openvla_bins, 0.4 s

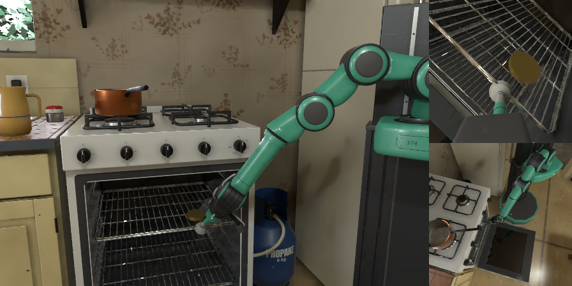R -52 296 1129, -37 54 76, 48 -59 65, 40. Camera 793, 0 -98 -19

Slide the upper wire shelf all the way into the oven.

127 128 130 128 128 128 255
